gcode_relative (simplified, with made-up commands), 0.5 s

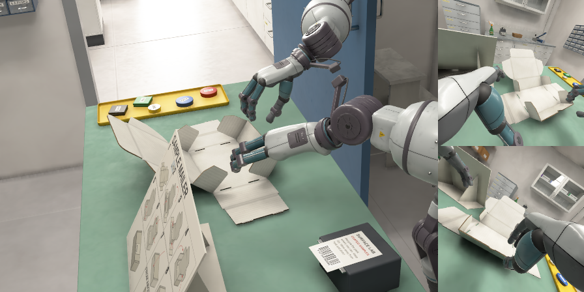R 520 -250 960, 39 -1 -92, 92 -1 39, 36, tips 21 30 153, 30 86 154, 6 86 155. L 592 18 997, -11 -66 -74, -99 17 0, 119, tips 21 44 130, 30 -160 130, 5 -161 132. Base. Camera 1037 1036 1675, -25 -83 -50, -94 34 -9

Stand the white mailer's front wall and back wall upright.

T1 G91 G1 X4.2 Y0.4 Z-11.8 A0.0 B-1.1 C0.0 S31.1
T1 M100 (thumb) 0.0 4.3 0.0
T1 M100 (index) 0.0 -2.7 0.0
T1 M100 (middle) 0.0 -3.0 0.1
T2 G91 G1 X21.6 Y-2.0 Z-11.8 A-0.5 B0.2 C-0.8 S119.0
T2 M100 (thumb) 0.1 -3.3 2.4
T2 M100 (index) 0.1 3.0 3.6
T2 M100 (middle) -0.1 4.0 3.6
M100 (base) 0.0 -0.4 0.0
